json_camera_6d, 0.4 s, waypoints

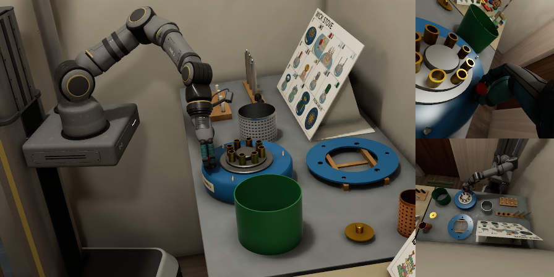R 4 54 1323, 10 88 46, -1 46 -89, 23, tips 12 22 105, 21 58 106, 5 57 105. Base. Camera 734, -10 -88 -46
{"arm": {"position": [0.004, 0.054, 1.323], "rotation": [0.995, -0.085, -0.058, -0.011, 0.465, -0.885], "gripper": 0.023, "thumb": [0.012, 0.022, 0.105], "index": [0.021, 0.058, 0.106], "middle": [0.005, 0.057, 0.105]}, "base": [0.000, 0.000, 0.000]}

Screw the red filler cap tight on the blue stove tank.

{"arm": {"position": [0.005, 0.054, 1.322], "rotation": [0.933, 0.076, -0.353, -0.346, 0.467, -0.814], "gripper": 0.008, "thumb": [0.012, 0.041, 0.099], "index": [0.019, 0.047, 0.103], "middle": [0.005, 0.050, 0.102]}, "base": [0.000, 0.000, 0.000]}
